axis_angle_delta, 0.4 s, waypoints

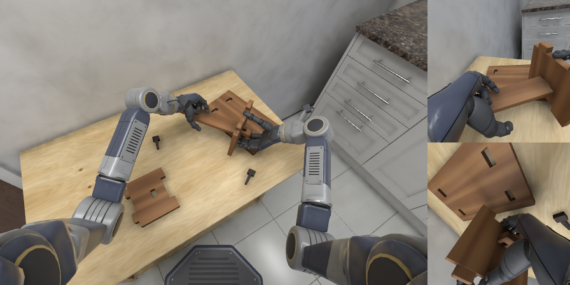R 538 -100 123, 41 91 5, 1 5 -100, 96, tips 16 -15 122, 21 109 123, 4 108 125, -12 108 121, -28 103 103. L 564 38 129, -10 -44 -89, -93 36 -7, 42, tips 15 -7 124, 15 -86 126, 6 -44 73, -10 -40 63, -22 -39 57. Base. Head 0 57. Camera 106 0 689, 54 0 -84, 0 -100 0

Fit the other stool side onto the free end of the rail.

right position: -2.8 0.0 -0.2; rotation: -0.06 -0.03 -1.00 12.0; gripper: 9.3; thumb: -0.2 3.3 0.4; index: -0.1 -3.0 0.5; middle: 0.0 -1.3 0.2; ring: 0.0 -0.7 0.2
left position: -7.8 6.8 -2.7; rotation: 0.23 -0.94 0.26 19.1; gripper: 4.2; thumb: 0.0 0.0 0.0; index: 0.0 0.0 0.0; middle: 0.0 0.0 0.1; ring: 0.0 0.0 0.3; little: 0.0 0.0 0.3
base: 0.0 0.0 0.0
